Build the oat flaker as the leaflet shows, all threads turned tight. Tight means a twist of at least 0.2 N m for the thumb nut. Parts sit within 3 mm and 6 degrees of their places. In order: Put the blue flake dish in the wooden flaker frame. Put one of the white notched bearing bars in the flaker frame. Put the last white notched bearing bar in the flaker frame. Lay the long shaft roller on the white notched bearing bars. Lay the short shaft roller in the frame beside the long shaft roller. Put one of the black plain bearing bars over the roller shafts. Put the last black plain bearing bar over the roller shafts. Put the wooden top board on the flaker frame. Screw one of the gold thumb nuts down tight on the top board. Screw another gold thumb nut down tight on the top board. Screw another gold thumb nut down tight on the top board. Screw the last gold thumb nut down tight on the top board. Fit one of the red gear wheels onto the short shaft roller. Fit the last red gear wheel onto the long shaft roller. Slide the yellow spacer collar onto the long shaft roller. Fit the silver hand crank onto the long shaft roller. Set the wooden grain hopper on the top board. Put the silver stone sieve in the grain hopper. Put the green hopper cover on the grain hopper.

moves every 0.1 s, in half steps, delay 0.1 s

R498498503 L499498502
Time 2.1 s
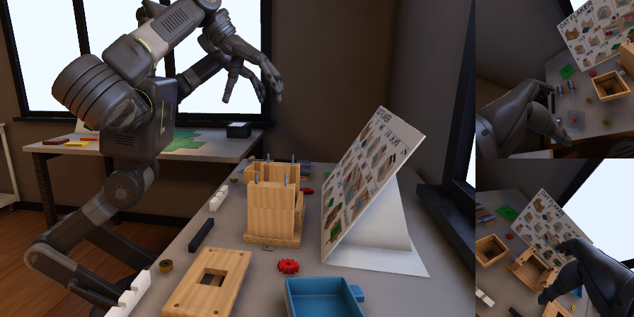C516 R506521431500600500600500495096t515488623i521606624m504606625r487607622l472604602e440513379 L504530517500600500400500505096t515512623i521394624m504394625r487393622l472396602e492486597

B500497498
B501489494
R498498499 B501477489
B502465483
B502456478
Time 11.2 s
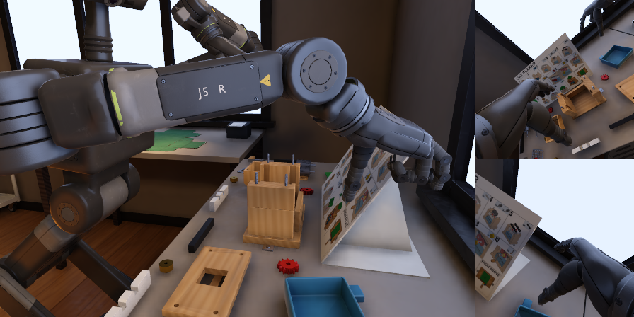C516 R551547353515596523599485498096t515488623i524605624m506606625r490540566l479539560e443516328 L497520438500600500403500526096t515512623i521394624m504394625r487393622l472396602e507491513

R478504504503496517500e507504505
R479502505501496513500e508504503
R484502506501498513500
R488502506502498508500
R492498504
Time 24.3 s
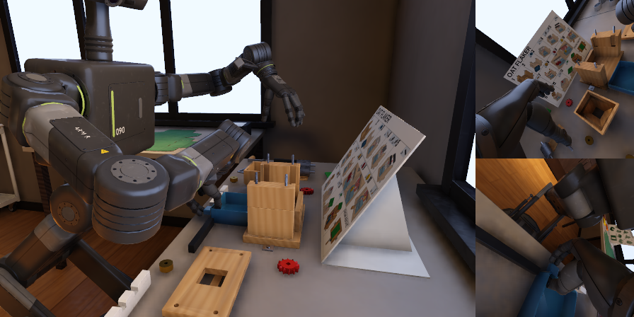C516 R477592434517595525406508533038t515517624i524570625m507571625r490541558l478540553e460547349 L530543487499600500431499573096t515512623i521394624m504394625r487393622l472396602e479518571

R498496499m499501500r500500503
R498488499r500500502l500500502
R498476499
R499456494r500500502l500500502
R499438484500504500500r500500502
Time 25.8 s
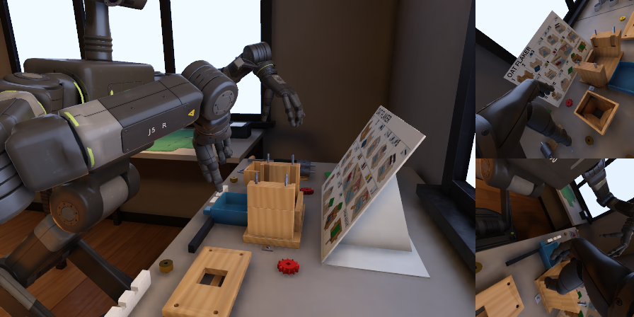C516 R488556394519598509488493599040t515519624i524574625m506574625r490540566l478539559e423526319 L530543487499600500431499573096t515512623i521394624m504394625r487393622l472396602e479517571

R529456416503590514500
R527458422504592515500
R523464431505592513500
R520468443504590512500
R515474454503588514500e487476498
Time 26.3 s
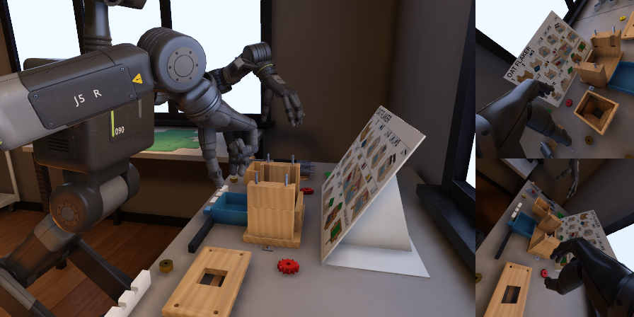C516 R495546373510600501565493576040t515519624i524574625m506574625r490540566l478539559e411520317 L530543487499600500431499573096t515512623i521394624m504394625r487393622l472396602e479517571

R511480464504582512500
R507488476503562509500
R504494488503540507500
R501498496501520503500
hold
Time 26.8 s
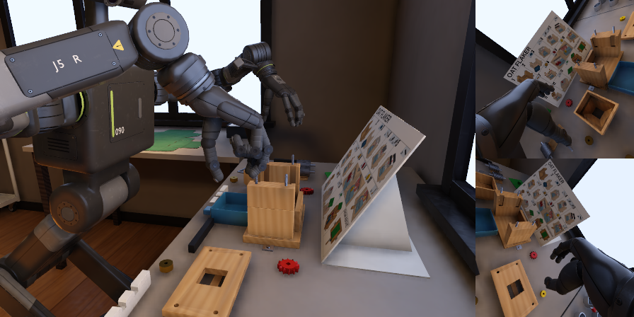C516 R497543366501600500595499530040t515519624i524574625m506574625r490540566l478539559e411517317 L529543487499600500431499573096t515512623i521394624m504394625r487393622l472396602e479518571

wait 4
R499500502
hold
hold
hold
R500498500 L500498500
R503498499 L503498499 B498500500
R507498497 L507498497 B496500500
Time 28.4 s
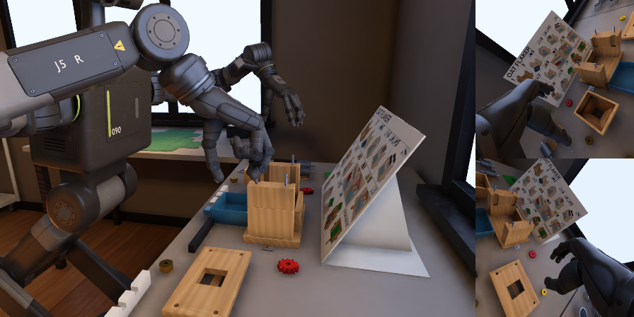C516 R497544366501600500596499529040t515519624i524574625m506574625r490540566l478539559e410518318 L530543487499600500431499573096t515512623i521394624m504394625r487393622l472396602e478518570

R525498493 L525498493 B487500500
R526498491 L526498491 B486500500
R526496491500500500500 L526496491 B485500500
R527498489 L528498491 B485501500
R530498492 L528498491 B484501500
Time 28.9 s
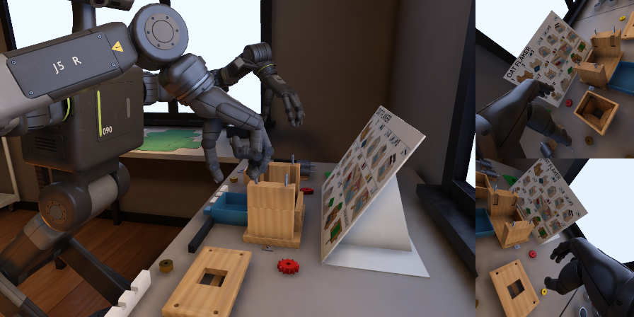C516 R497543365500600500596500529040t515519624i524574625m506574625r490540566l478539559e408518322 L530543487499600500431499573096t515512623i521394624m504394625r487393622l472396602e475518569

R531498490 L531498490 B484501500
R530498492 L531498490 B483500501
R528496491 L528498491 B484500500
R528498491e524494507 L528498491 B484501500
R530498489e520492506 L530498489 B484501500
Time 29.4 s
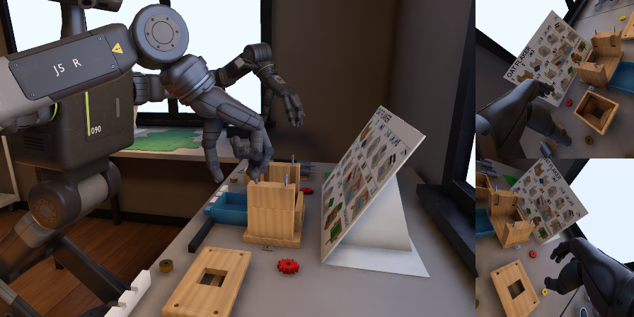C516 R497543365500600500596500529040t515519624i524574625m506574625r490540566l478539559e406518326 L529543487499600500431499573096t515512623i521394624m504394625r487393622l472396602e472519566

R528498491 L530498492 B485501500
R526496491 L526496491 B486500500
R523498492 L523498492 B487500500
R522498493 L522498493 B487500501
R519496494 L519496494 B489501500
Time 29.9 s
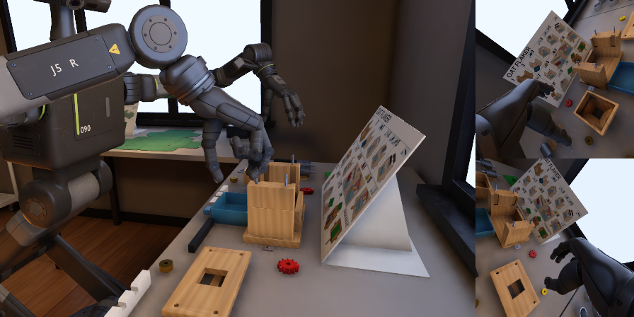C516 R497544365500600500596500529040t515519624i524574625m506574625r490540566l478539559e404518330 L530543487499600500431499573096t515512623i521394624m504394625r487393622l472396602e468519563

R515496496 L516496494 B491501500
R512496496 L512498496 B493500500
R511500498 L512500496 B494500500
R508500496 L507498497 B495500500
hold
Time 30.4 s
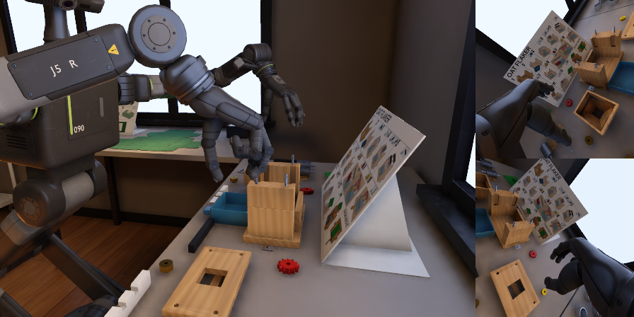C516 R497544365500600500596500529040t515519624i524574625m506574625r490540566l478539559e403518332 L530543486499600500431499573096t515512623i521394624m504394625r487393622l472396602e467519562

R499496502 L499496502
hold
hold
hold
hold
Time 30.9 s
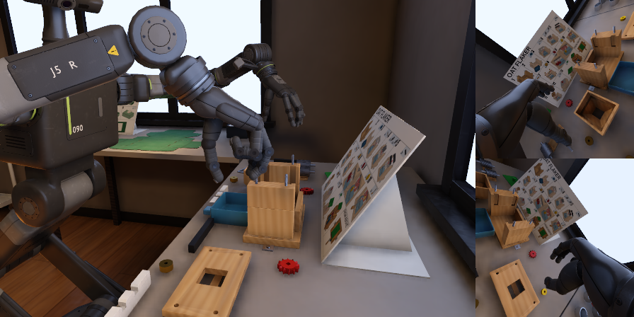C516 R497544366501600500596499529040t515519624i524574625m506574625r490540566l478539559e403518332 L530543487499600500431499573096t515512623i521394624m504394625r487393622l472396602e467519562

hold
hold
Li501500500r500513502l500503502
Li502500500m501500500r500540494l502524507
Li502500500m502500500r502561468l506556494
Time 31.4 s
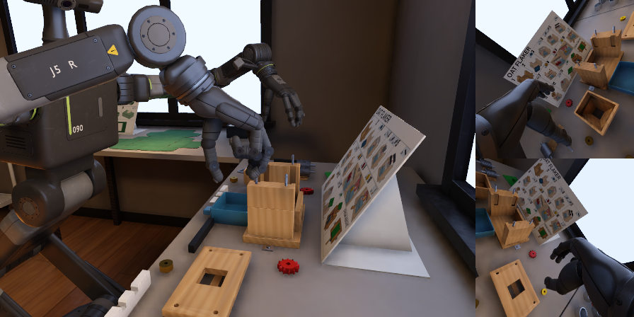C516 R497544365501600500596499529040t515519624i524574625m506574625r490540566l478539559e403518332 L530543487499600500431499573096t515512623i522395624m504394625r487410623l472402606e467519562

Lr503552450l507561465
Lr502525454l504539454
Lr501505474l502510464
Ll500499488
Lt500499500i501503501m500501500r500500496l501499495
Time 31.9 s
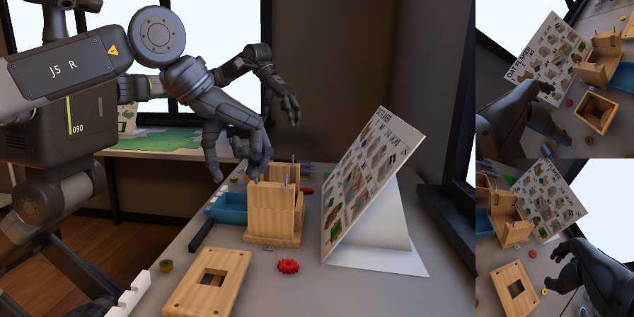C516 R497544366501600500596499529040t515519624i524574625m506574625r490540566l478539559e403518332 L530543487499600500431499573096t515512623i523394624m506394625r490460568l479462562e467519562

L488496496500498500500t500494501i501510501m500507500
L472492491499496502500t500489501i500515501m500512500
L448492481496490502500t500485501i500512500m500512500
L424496472492484504500t500487500i500511500m500512500
L410510462489480505500t500488500i500511500m500512500
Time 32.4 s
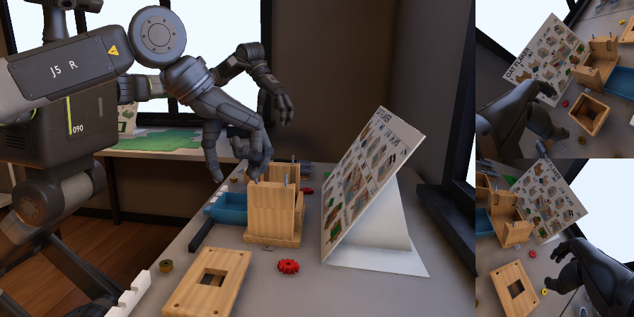C516 R497544366501600500596499529040t515519624i524574625m506574625r490540566l478539559e403518332 L520542483498600497426500568072t515497624i524411625m506408625r490460566l479461560e465519565

L404524456489476505500t500487500i500512500m500512500
L404536448490476508500t500487500i500511500m500512500
L409542445490476508500t500490500i500505500m500510500
L416544439490478508500t500497500i500504500m501505500e517514475
L419548434491478506500t500498500m501503500e527516461
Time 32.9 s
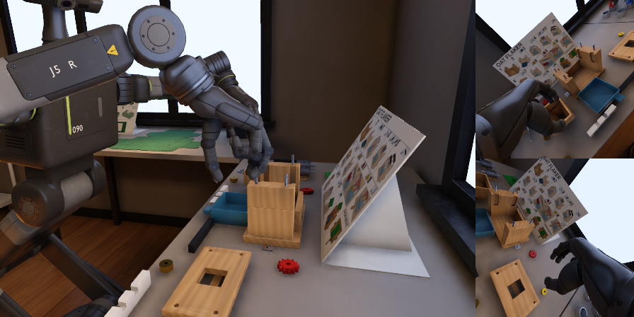C516 R497544365501600500596499529040t515519624i524574625m506574625r490540566l478539559e403518332 L497552469495599487414502551042t515481624i524425626m506424625r490460566l479461560e465522564

L426552432491478506500t500497499i500504499m500502499l500500499
L434556427491478506500t500501500i500501500m500501500
L444560422491480506500t499500500i500499500
L456564423491482506500t500500501i500499500
L469570425492484504500t500499500
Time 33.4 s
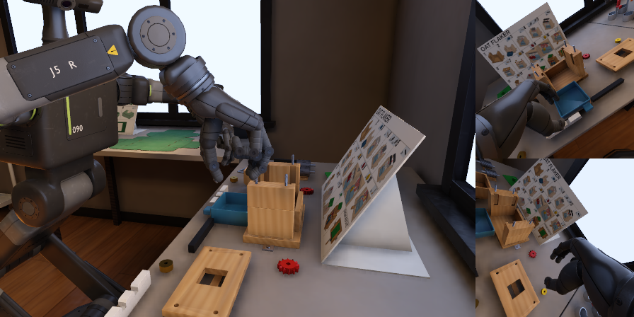C516 R497544365501600500596499529040t515519624i524574625m506574625r490540566l478539559e403518332 L481567449493597479406500534040t515481624i524426625m506426625r490460566l479461559e474532546

L481572429493486503500e515550423
L490558444
L495540462
L498522482
hold
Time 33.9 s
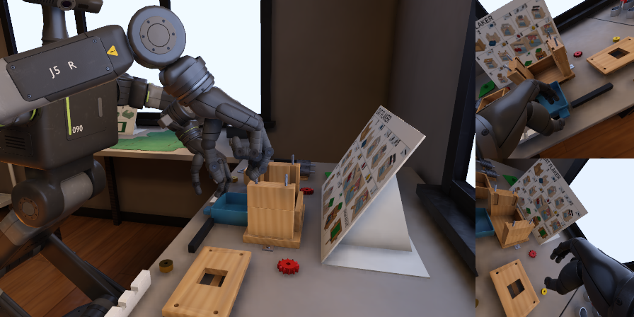C516 R497544365501600500596499529040t515519624i524574625m506574625r490540566l478539559e403518332 L479581435493597476404500529039t515480624i524427625m506426625r490460566l479461559e476541532

hold
hold
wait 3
L499498504
L501498506
hold
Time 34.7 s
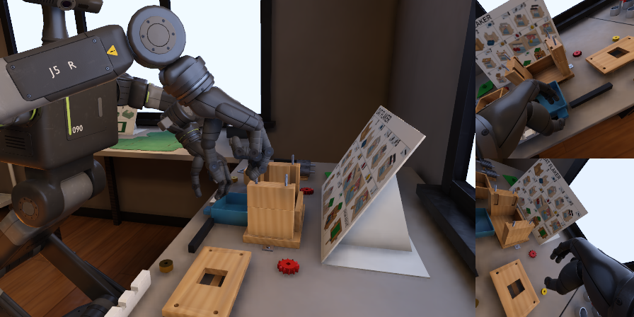C516 R497544365501600500596499529040t515519624i524574625m506574625r490540566l478539559e403518332 L479581436493597476404500529039t515480624i524427625m506426625r490460566l479461559e476541532

hold
L499510502499498502500
L500526500
L500540500
L497544501
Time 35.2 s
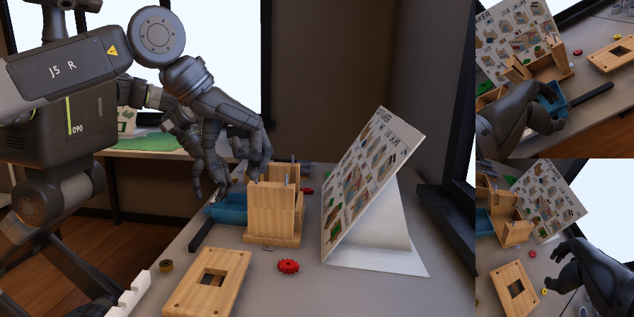C516 R497544365501600500596499529040t515519624i524574625m506574625r490540566l478539559e403518332 L479585435492597475404500528039t515480624i524427625m506426625r490460566l479461559e475544532

L497536501
L499524502498500499500
L499512502
L498504503
hold
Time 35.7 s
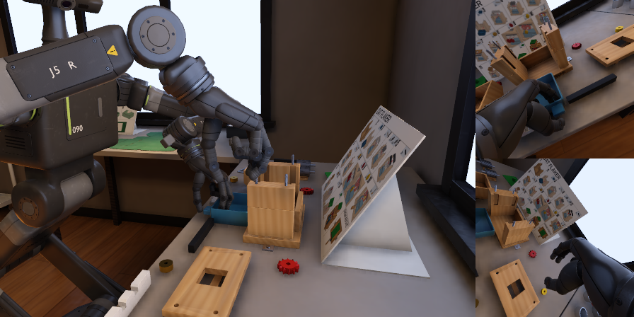C516 R497544365501600500596499529040t515519624i524574625m506574625r490540566l478539559e403518332 L479592435493596475404500528039t515480624i524427625m506426625r490460566l479461559e474548533

hold
Rt500505500i500495500m500495500 Lt500496500i500504500m500505500
hold
Rt500505500i500495500 Lt500496500i500504500m500505500
Rt500504499m500498499 Lt500496500i500504500m500505500
Rt501511498i499495499m500495498r500500498l501501498 Lt500496500i500504500m500505500
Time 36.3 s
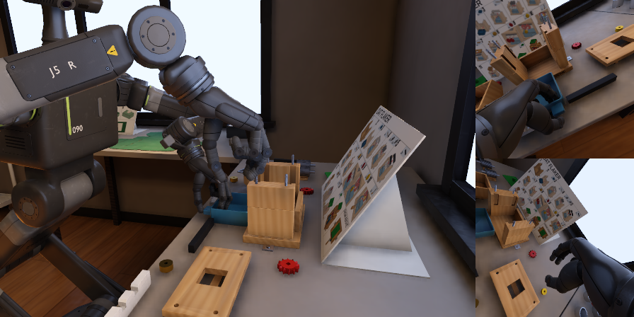C516 R497544365501600500596499529030t515524624i524569625m506569625r490540566l478539559e403518332 L479592435493596475404500528030t515476624i524431625m506431625r490460566l479461559e474548533

Rt500501500i500499500m500499500r500500501l501500500 Lt500496500i500504500m500505500
Rt500504499i500497499m500497499r500500499l500500499 Lt500496500i500504500m500501500
Rt499495501i501502500m500502501r500500501l500500501 Lt500501500i500504500m500499500
Rm500502501l500500501 Lt500495499i500501500m500503499
Rt500496501 Lt501484496i499506498m499509497r500499498l500499498
Lt502474491i498511496m499513495r500500497l501500497
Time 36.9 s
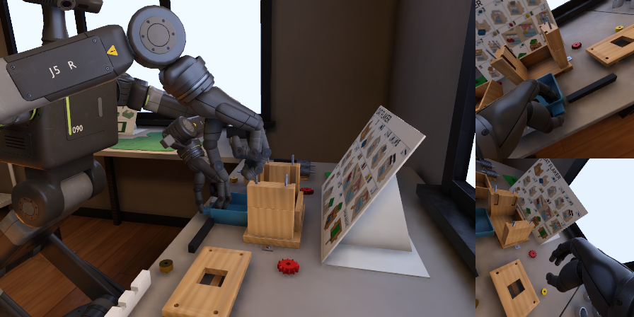C516 R497544365501600500596499529026t515527624i524567625m506568625r490540566l479539559e403518332 L479592435493596475404500528023t515473624i524435626m507435625r490460566l479461559e474548533

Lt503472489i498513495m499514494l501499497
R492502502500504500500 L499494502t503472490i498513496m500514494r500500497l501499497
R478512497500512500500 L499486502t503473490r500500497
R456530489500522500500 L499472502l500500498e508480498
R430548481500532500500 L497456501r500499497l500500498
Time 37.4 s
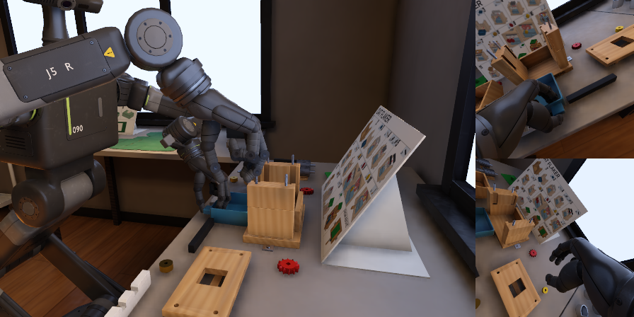C516 R494546365501600500597499524028t515526624i524568625m506568625r490540566l479539560e399519330 L479591435493596475404500528020t515471624i523436625m507435625r490460561l479460555e474546533

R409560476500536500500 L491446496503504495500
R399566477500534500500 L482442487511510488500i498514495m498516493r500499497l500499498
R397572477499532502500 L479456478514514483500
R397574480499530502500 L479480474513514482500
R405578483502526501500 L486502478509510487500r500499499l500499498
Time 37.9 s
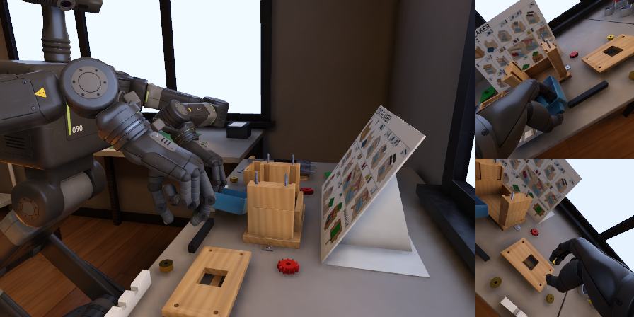C516 R470563358501600499600499494028t515526624i524568625m506568625r490540566l479539560e372522326 L476579432499598482406505535020t516471624i523435625m506435626r490459557l478459552e478540524

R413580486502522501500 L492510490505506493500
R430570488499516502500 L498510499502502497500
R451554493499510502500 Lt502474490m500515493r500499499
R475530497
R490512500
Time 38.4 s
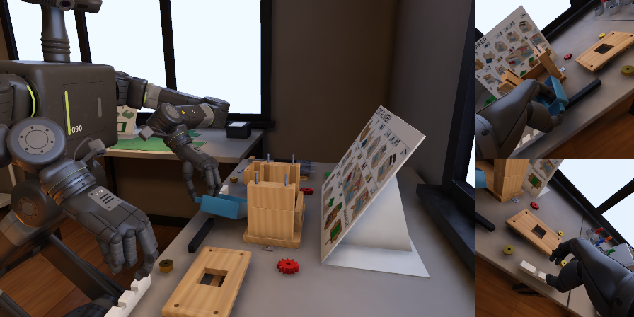C516 R452580354500600500598500479028t515526624i524568625m506568625r490540566l479539560e357520327 L475581430503599485408508538020t516471624i523435625m506436626r490458556l478458551e478541521

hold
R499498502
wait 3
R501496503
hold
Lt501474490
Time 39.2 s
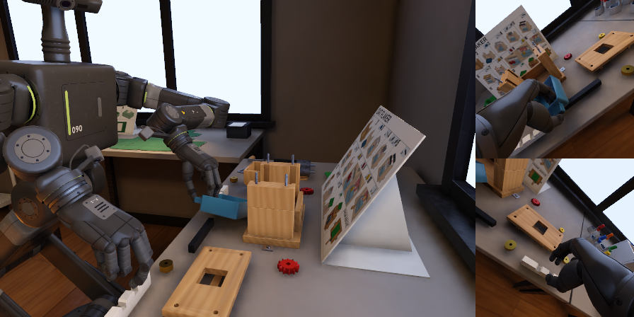C516 R452581354500600500598500479028t515526624i524568625m506568625r490540566l479539560e357520327 L475581430503599485408508538020t516471624i523436625m507436626r490458556l478458551e478541521

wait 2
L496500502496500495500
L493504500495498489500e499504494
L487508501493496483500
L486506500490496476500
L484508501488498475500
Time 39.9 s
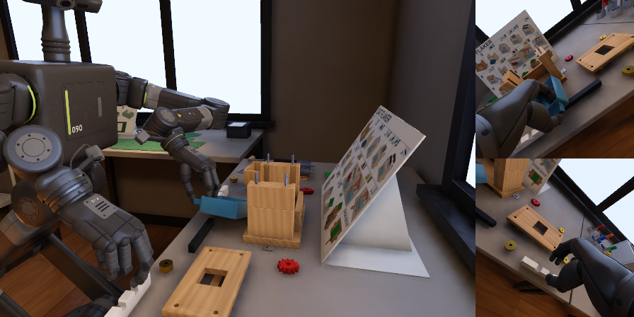C516 R452581354500600500598500479028t515526624i524568625m506568625r490540566l479539560e357520327 L474583429512598482409518536020t515471624i523436625m507436626r490457556l478458551e477543520

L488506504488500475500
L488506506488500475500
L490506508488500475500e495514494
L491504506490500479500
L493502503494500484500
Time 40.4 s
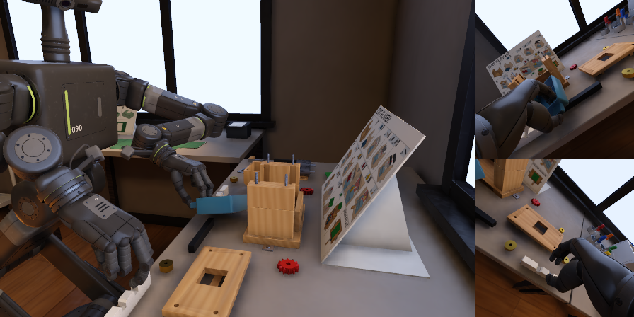C516 R452581354500600500598500479028t515526624i524568625m506568625r490540566l479539560e357520327 L472585430533590472415541533020t515471624i523436625m507436625r490458556l478458551e476548519

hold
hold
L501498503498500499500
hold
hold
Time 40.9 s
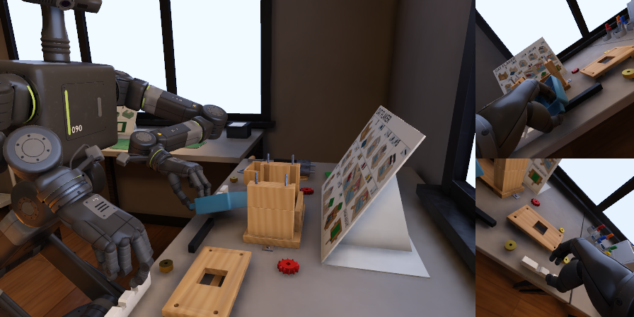C516 R452581354500600500598500479028t515526624i524568625m506568625r490540566l479539560e357520327 L471585430538588471417546532020t515471624i523436625m507436626r490458556l478458551e475549519

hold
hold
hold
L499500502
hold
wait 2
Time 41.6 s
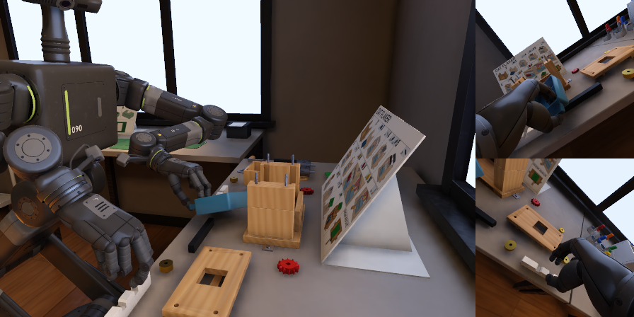C516 R452581354500600500598500479028t515526624i524568625m506568625r490540566l479539560e357520327 L471585430538588471417546532020t515471624i523436625m507436626r490457556l478458551e475549518

L505498503500500500500
L512498504501502503500
L520496502
L525496503501502503500
L526496501501502506500
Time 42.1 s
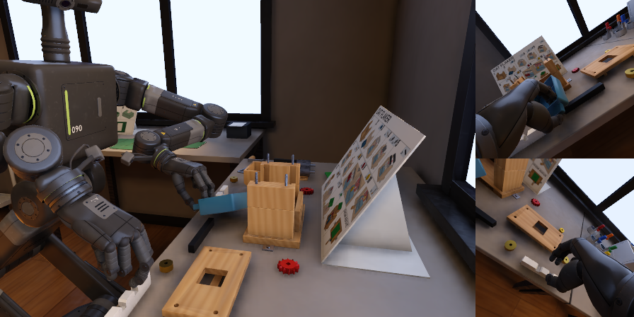C516 R452581354500600500598500479028t515526624i524568625m506568625r490540566l479539560e357520327 L475585430536589471417544533020t515471624i523436625m507436625r490458556l478458551e476547521

L523496502503502509500
L518492498507502515500e509474504
L513488499509500518500e510470500
L511488498510500521500
L511492498510500524500t501473490i499512496
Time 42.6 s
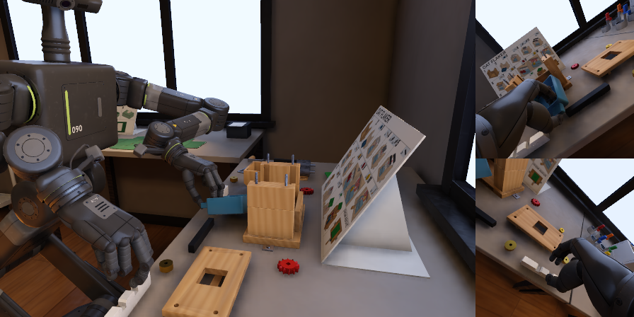C516 R452581354500600500598500479028t515526624i524568625m506568625r490540566l479539560e357520327 L479584429522595477412530537020t515471624i523436625m507436625r490458556l478458551e477541523

R501498503 L512498501511500522500
L512502501511500522500
L509504501508498520500
L506502502504498515500
L503500502503500507500
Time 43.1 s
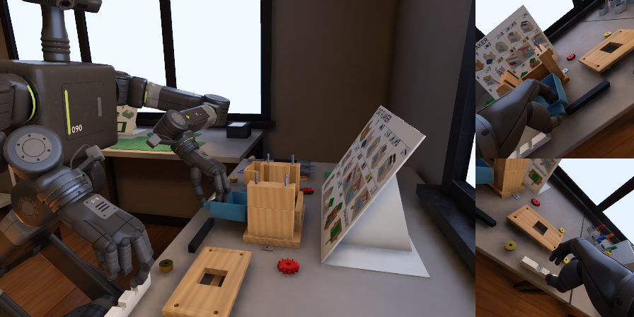C516 R452581354500600500598500479028t515526624i524568625m506568625r490540566l479539560e357520327 L481585429505599485408510538020t513472624i524437625m507436624r490457556l478458551e478539523

hold
hold
L503500502501494503500t505472490i499510497
L505500503503490507500
L508500503502486508500
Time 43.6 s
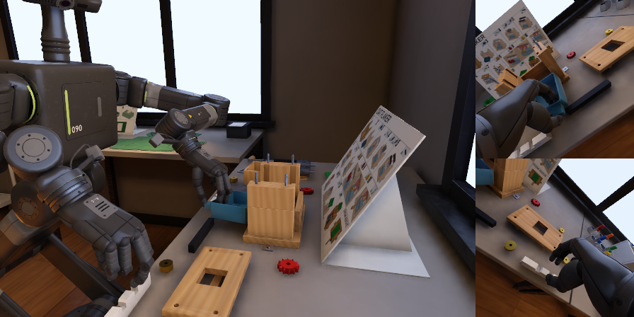C516 R452581354500600500598500479028t515526624i524568625m506568625r490540566l479539560e357520327 L481585429503599487407507535020t513472624i524438625m507436624r490458556l478458551e478539521

L512502501502482508500e503496482
L512502494501482506500
L512502486501482503500
L517498483498484499500t508470489i498507497m499513495
L522498479498488499500i499505498m499510496
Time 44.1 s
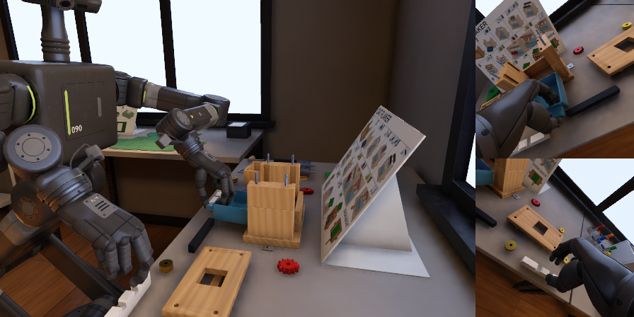C516 R452581355500600500598500479028t515526624i524568625m506568625r490540566l479539560e357520327 L483586428501599489402503522020t510477625i523442623m506440623r490458556l478458551e479539516

L526498479498490499500
L527498482497492498500t508464489i499504499m499507497
L528498488
hold
hold
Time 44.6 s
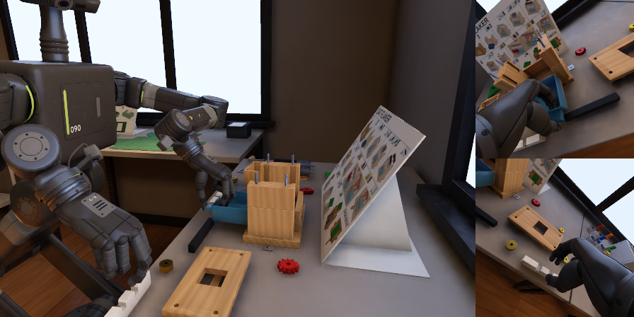C516 R451581355500600500598500479028t515526624i524568625m506568625r490540566l479539560e357521327 L484586425500599489402502517021t504483624i522448622m505446621r490458556l478458551e478539513

hold
L517496497498498496500
L508496498
L502498501498498499500
L493500503
L490498508499500502500t512463489i500502499m500506498
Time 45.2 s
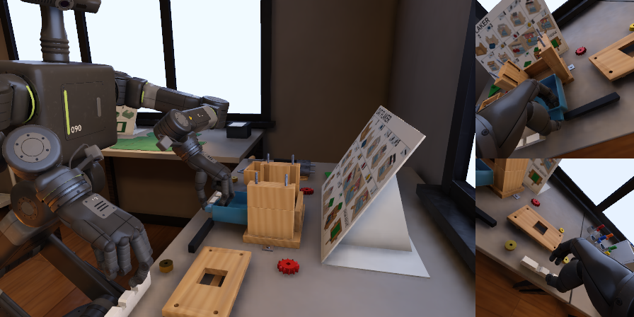C516 R452581354500600500598500479028t515526624i524568625m506568625r490540566l479539560e357521326 L483586426500599489401502517019t505479624i522446622m505443622r490457556l478458551e478540513

L490498510t511466490i500505498m500509497
L495498514t510470491i499509497m500513495
L497498515501500503500m499514494
L501496516i498509496
L503496514501500503500
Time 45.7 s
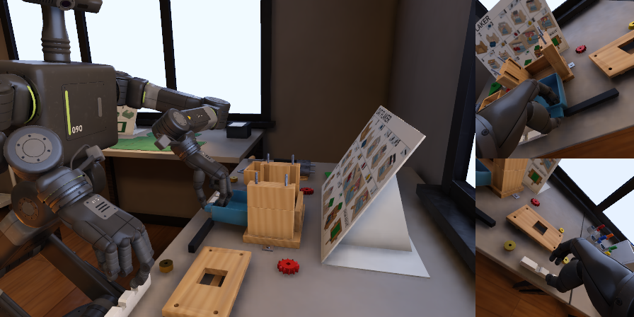C516 R452581354500600500598500479028t515526624i524568625m506568625r490540566l479539560e357520326 L481586428499599489401501517019t507475624i523442624m507439624r490458556l478458551e478540515

L502496508501500503500
hold
L502498504
hold
hold
L504498501500494500500e501494491
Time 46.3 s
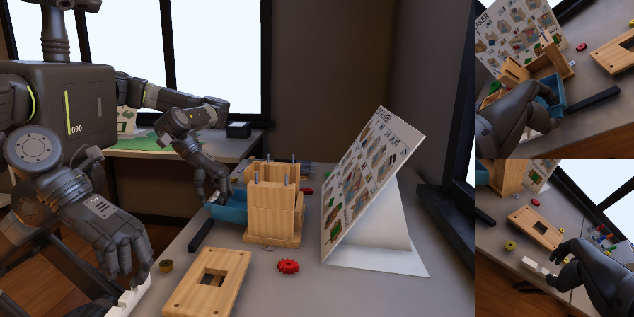C516 R452581354500600500598500479028t515526624i524568625m506568625r490540566l479539560e357521327 L481586429498599490402500518019t506475624i522443623m506440623r490458556l478458551e478540516

L507498497500490500500
L509496494500484500500
L509496494498482499500
L510498492498482499500
L511500491500484500500
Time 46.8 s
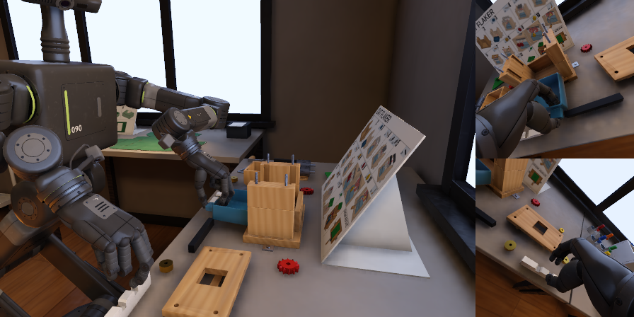C516 R452581354500600500598500479028t515526624i524568625m506568625r490540566l479539560e357520326 L483586427499599489400500507019t505475624i522443623m506439623r490457556l478458551e478540511

L514498490500486500500
L516498491500490500500t511471491m499514493
L516498494500496500500
L514498497500500500500
hold
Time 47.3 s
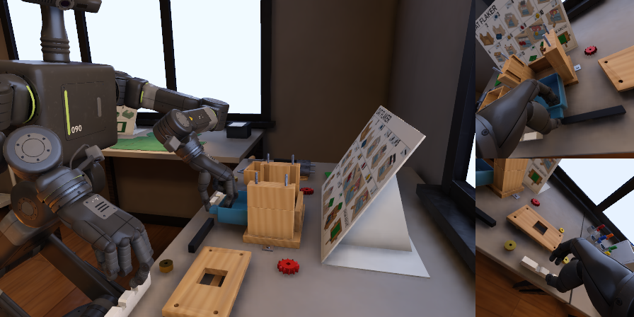C516 R452581354500600500598500479028t515526624i524568625m506568625r490540566l479539560e357520327 L486586424499599489400500502019t506476624i522443623m506440623r490458556l478458551e478540508

L505498503498500499500
hold
hold
hold
L514496500
L527496497499498502500
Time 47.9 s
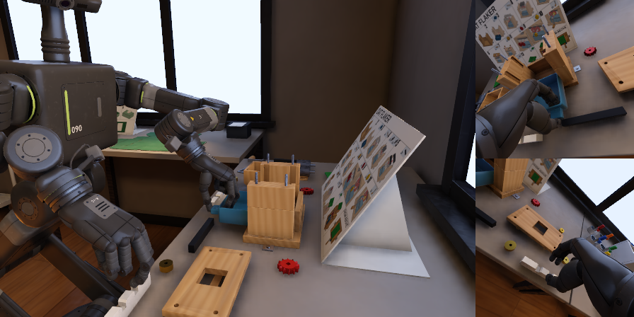C516 R452581354500600500598500479028t515526624i524568625m506568625r490540566l479539560e358520327 L486586424500599489400500502019t506476624i522443623m506440623r490458556l478458551e478540508

L536498493
L542498492496496502500e502492497
L546498490e502490497
L547496491497496501500
L546496490497498501500
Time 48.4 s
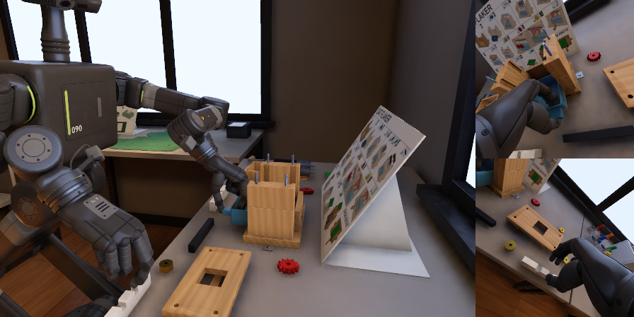C516 R452581354500600500598500479028t515526624i524568625m506568625r490540566l479539560e357520326 L495586421498599487400498501019t506476624i522444623m506440623r490458556l478458551e478539507

L545498492494498501500
L535498495
L527498499
L520498499
L516498501497498501500
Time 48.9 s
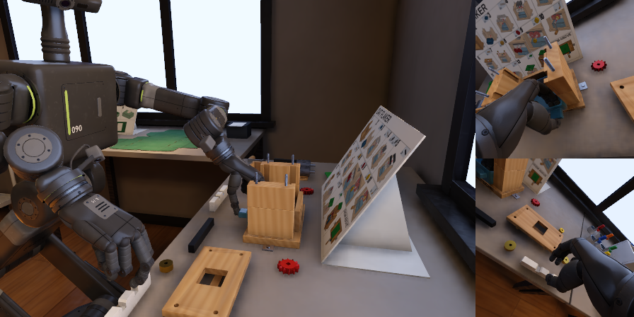C516 R452581354500600500598500479028t515526624i524568625m506568625r490540566l479539560e357520326 L504586419497599485400498501019t506476624i522444623m506440622r490458556l478458551e478539506

L510498502
hold
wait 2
L504498505500498500500t506485497i500504498m500507497
Lt500501500i500501500m500501500
Li500499500m500499500
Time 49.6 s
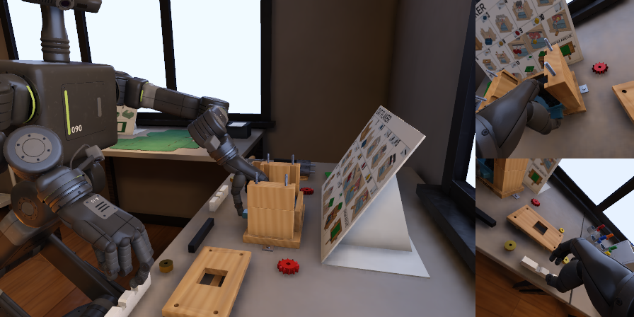C516 R452581354500600500598500479028t515526624i524568625m506568625r490540566l479539560e357520327 L505586418497599485400497500020t506477624i523444622m506441622r490458556l478458551e478539506

Lt500501500i500498500m500498500
Lt501500500i500497500m500497500
Lt501501499i500496500m500497500
Lt504505500i500488502m500490502r500500503l500501503
Lt508504500i501488502m500490502r500501504
